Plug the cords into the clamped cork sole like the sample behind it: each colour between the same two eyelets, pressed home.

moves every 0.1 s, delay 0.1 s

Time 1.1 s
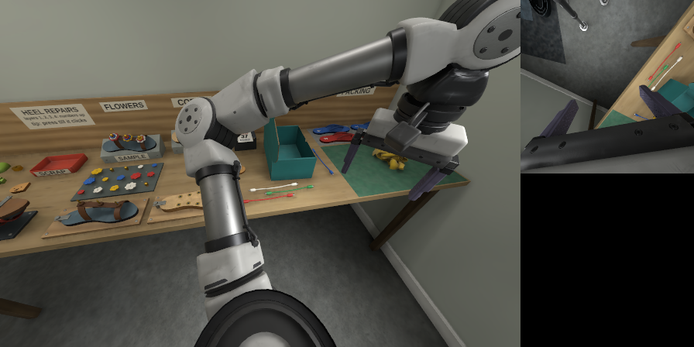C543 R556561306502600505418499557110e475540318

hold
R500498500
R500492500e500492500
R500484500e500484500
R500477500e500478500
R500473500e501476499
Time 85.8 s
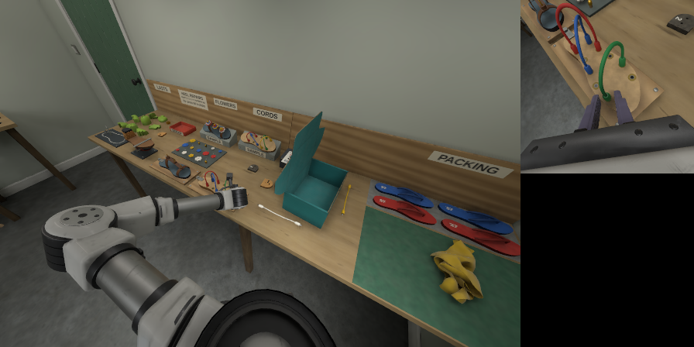C543 R459656374466573560587500549027e420573283

R502496498
R504489494
R506474489
R508457486500499499500
R512445485501497497500
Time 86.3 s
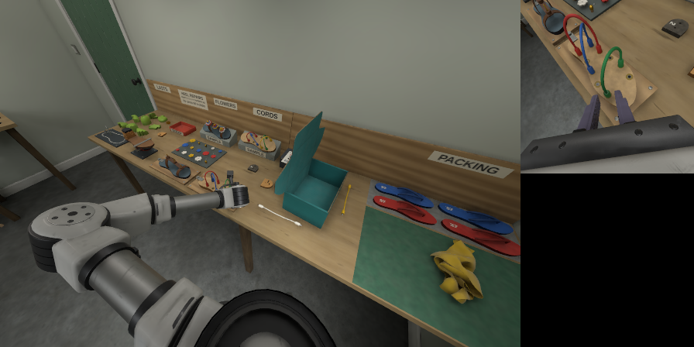C543 R461648370466573560587500549027e420569282

R518441486502495495500e501468487
R524441485503493493500e502474490
R529443483503491490500
R531447479502488487500
R532451476500486485500
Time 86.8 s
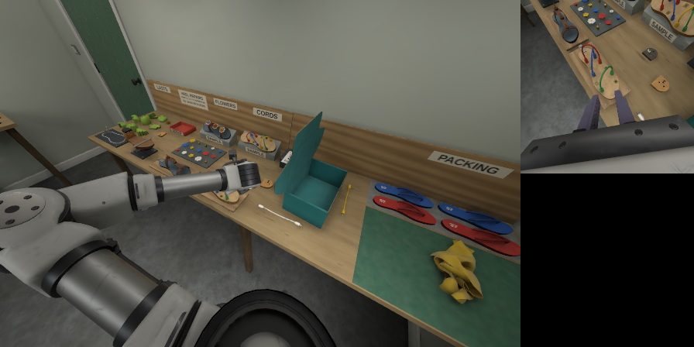C543 R472619362469575559580487559027e420554276

R534456473498484483500
R535461470495482481500
R537468466493481481500
R538476462491480482500
R541486460490479483500
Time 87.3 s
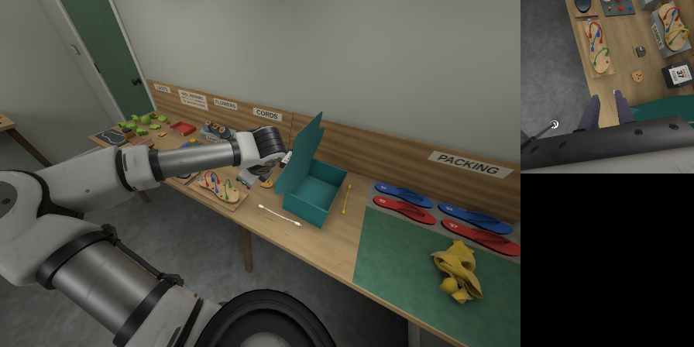C543 R491598346478586546552471580027e424546277

R544494461489478483500e515495523
R548501465490477484500e517508535
R551506470490476485500e523510541
R554510477491475487500
R557513484493475489500e536501543
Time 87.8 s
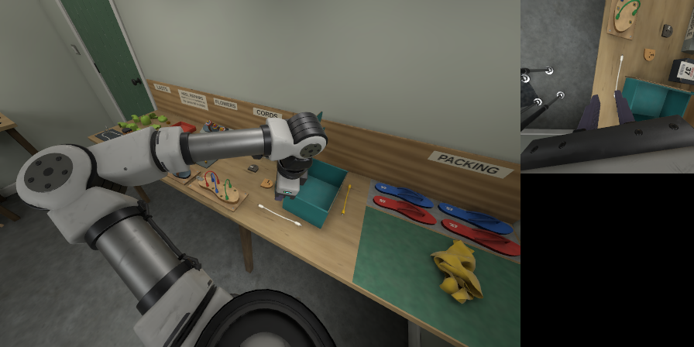C543 R515597328490597523508477597027e432546290

R559515489495476490500e541509546
R560517494498477491500e545507543
R561518500501478492500e550509541
R562518504505479494500e555510539
R561519509508481494500e559505532
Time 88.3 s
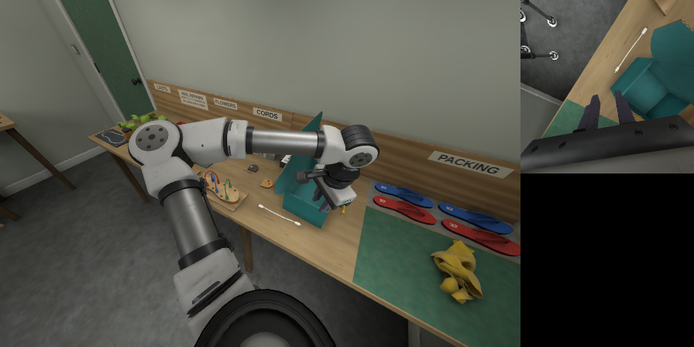C543 R545605325497599517465484592027e454547313

R560520513511482495500e561499525
R558520517514483495500e563509523
R557521522517483495500e563515520
R553521527519483494500e561511513
R549521531520483493500e557508507
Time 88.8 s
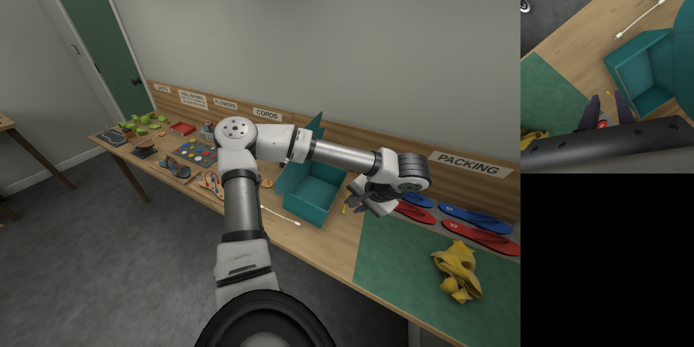C543 R575616333496593537437469571027e486552326

R545520535521482491500
R541521540521481488500
R536521544520482486500
R531521547518482484500
R528521549516482482500e528520499
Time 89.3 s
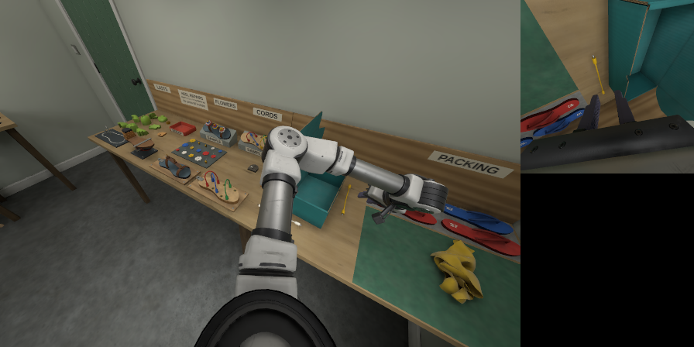C543 R597627353494576565413464534027e513558328

R525521552514484481500e523522499
R523521556511486481500e517527500
R520522559507488482500e515531500
R517523560505490485500
R516523560504493488500
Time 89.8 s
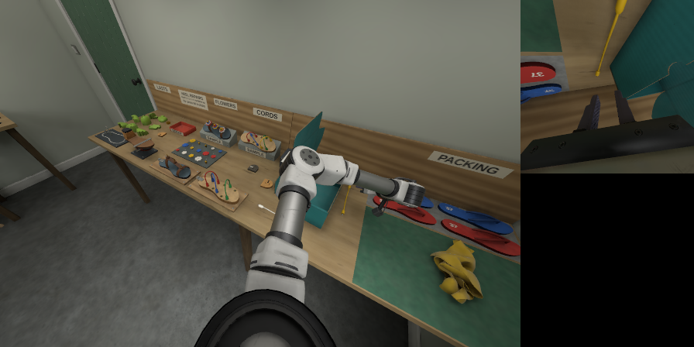C543 R609638380497564577401490504027e525571328

R513522555502495492500
R509522544501498496500
R505519529
R501514515501500499500
R499508506
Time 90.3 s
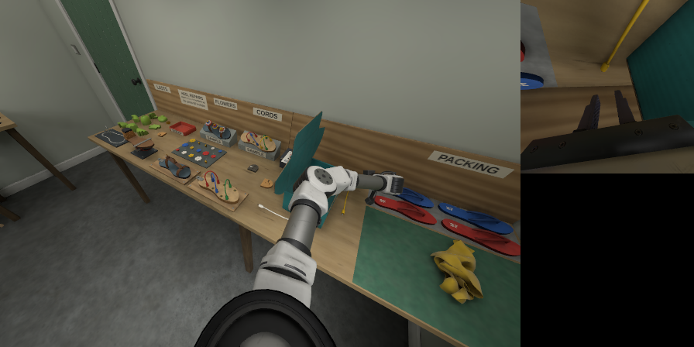C543 R614649401498562578400500497027e535585325

hold
hold
hold
hold
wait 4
R498510501
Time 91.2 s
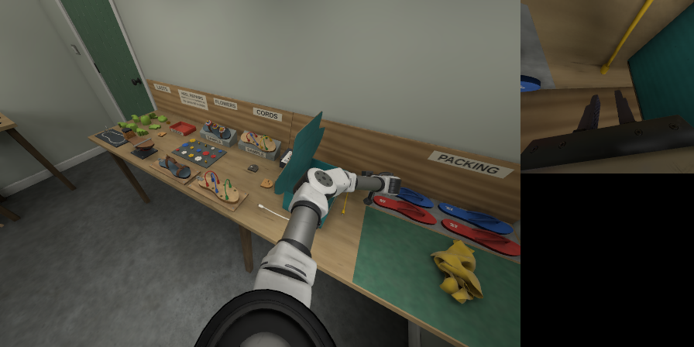C543 R614651401498562578400501497027e535586324

R496521502500500501500
R495530502
R497530500501501500500
R498523500
R500514500
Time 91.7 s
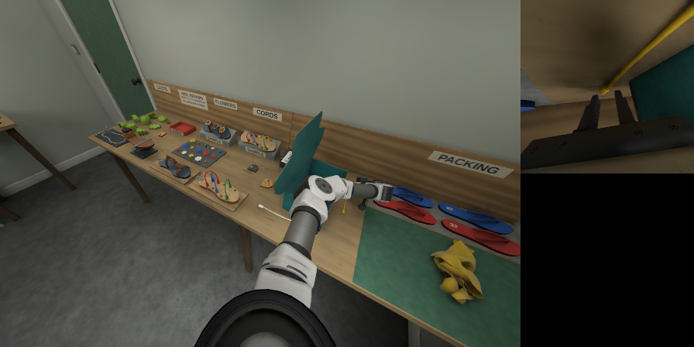C543 R612662402498561579400500498027e536592323

R500505500
hold
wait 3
R500504500499500500473
hold
hold
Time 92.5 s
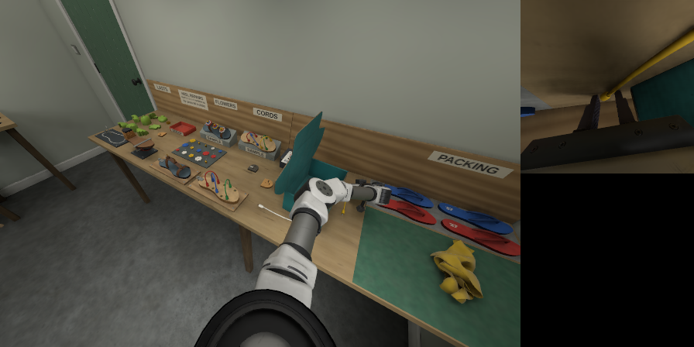C543 R613663402498561580400500498027e537594323

hold
hold
hold
R502498498
R502489496
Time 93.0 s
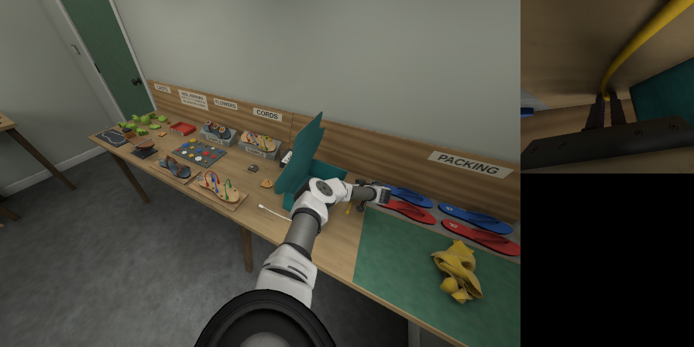C543 R612663402498561579400499498011e537594323

R501471493
R501452490499500501500
R501440487499500503500e493462507
R501437486498500505500e495457503
R496437483497500507500e494459502
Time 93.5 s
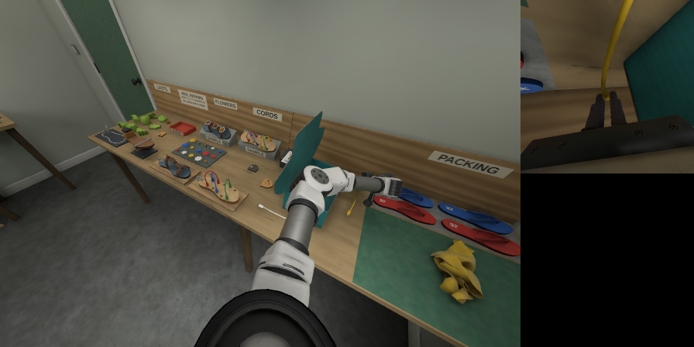C543 R613646398498562579400499498011e533583326

R487437480497500508500e487458502
R475444476496501510500
R465449475496501511500
R457456473495501512500
R452462472495502511500
